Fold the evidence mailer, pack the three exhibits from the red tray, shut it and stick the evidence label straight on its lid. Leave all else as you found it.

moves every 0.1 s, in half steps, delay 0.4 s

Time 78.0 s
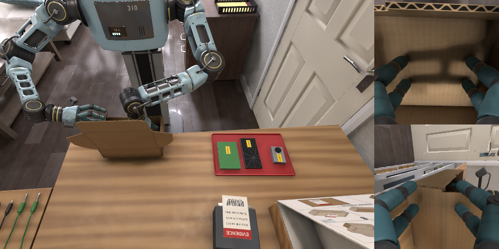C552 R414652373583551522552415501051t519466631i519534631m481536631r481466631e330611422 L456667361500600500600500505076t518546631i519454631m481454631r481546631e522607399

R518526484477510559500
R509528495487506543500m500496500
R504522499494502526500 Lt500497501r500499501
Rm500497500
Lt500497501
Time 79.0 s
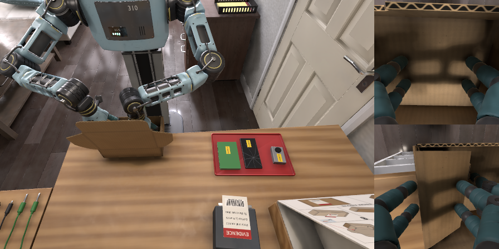C552 R423656361519598501598481503051t519466631i519534631m481534631r481466631e348609399 L456666361500600500600500505076t518546631i519454631m481454631r481546631e521607399

R503524500499500533500t500505500m500500499r500505500
R503528500498500538500t500499500r500505500
R503528500497500537500t500506499i500491499m500490499r500509498
R500526500499500533500i500490499 Lr500500501
R499522498498500525500r500508498 Lr500501500
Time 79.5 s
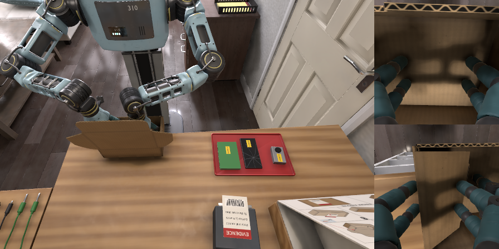C552 R423658361513599501599487503048t519469631i519534631m481533631r481469631e349609398 L456666361500600500600500505076t518546631i519454631m481454631r481545631e522607399

R497518500498500520500t500505499r500508499 Li500502500
R497514500500500513500t500508498i500493499m500492499r500512498
R494510500t500509498i500492499m500492498r500513497 Lm500502500
R494506500t500509498i500491499m500491498r500513497
R494504500499500498500t500509498i500491498m500490497r500514496
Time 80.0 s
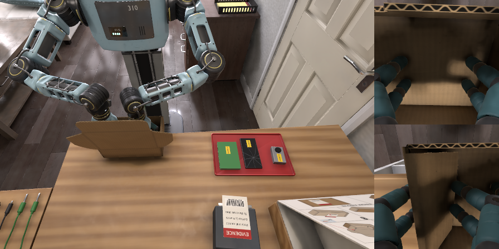C552 R422663361490600500599510503036t519474631i519526630m481526630r481474630e358609394 L456666361500600499600500505076t518546631i519454631m481454631r481545631e522607399

R494500500499500493500t500509498i500490497m500489497r500514496
R494500500499500490500i500488497m500487497r500514496
R493498498501500486500t500508498i500487496m500486496r500514496 Li500502501
R494498500501500486500t500508498i500485495m500485495r500514495
R494498500501500486500i500484495m500483494r500515495
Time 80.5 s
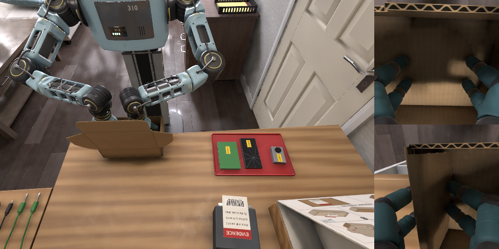C552 R420664361486599500599514503023t519481629i519521629m481521629r481481629e360609393 L456667361500600500600500505076t518546631i519454631m481454631r481546631e521607399

R496498498501498486500t500508497i500483493m500482493r500515494 Lm500501501
R497498500501498489500t500508497i500484493m500483493r500515494
Rt500508497i500485493m500484493r500515493
R502498499500500497500t500508497r500516492
Rt500508497i500488495m500487494r500516492
